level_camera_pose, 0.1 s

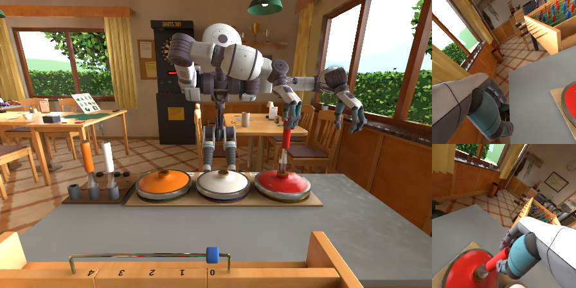R 318 179 887, -1 100 -1, 19 -1 -98, 22, tips 22 36 153, 31 78 154, 6 79 154. L 607 203 944, 1 100 1, -35 -1 94, 50, tips 22 -23 153, 30 -93 154, 6 -93 154. Base. Camera 505, 0 29 96, 100 -1 0
R579545472499600499519499402022t500500500i500500500m500500500 L652551486501600501465499594050t500500500i500500500m500500500 B500500500

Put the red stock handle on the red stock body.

R579545472499600499519499402008t503525492i499484494m501490496
